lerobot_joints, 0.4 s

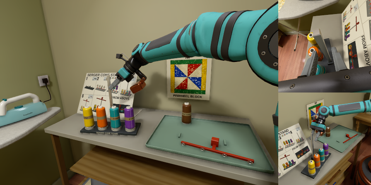R joints -27 8 88 44 61 112, 685 476 224, 10 73 -67, 99 -14 0, 34. Camera -54 282 379, 96 8 -25, 7 -100 -6
{"j1.pos": -27.5, "j2.pos": 7.6, "j3.pos": 87.6, "j4.pos": 43.6, "j5.pos": 60.6, "j6.pos": 111.5, "grip.pos": 31}

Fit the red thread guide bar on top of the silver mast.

{"j1.pos": -22.5, "j2.pos": 2.5, "j3.pos": 89.7, "j4.pos": 40.9, "j5.pos": 70.7, "j6.pos": 107.6, "grip.pos": 31}
